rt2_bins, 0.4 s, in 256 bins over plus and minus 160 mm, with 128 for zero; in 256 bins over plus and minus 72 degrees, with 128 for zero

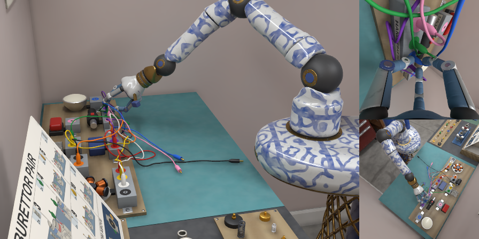R 715 -245 895, 80 -6 -60, 59 -11 80, 21, tips 0 -20 147, 14 8 146, -17 10 147. Base. Camera 407 1186 1476, 4 -91 -41, -100 -4 1

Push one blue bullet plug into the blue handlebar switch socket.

0 113 129 130 128 128 128 206 128 128 128 131 129 128 128 128 128 128 128 128
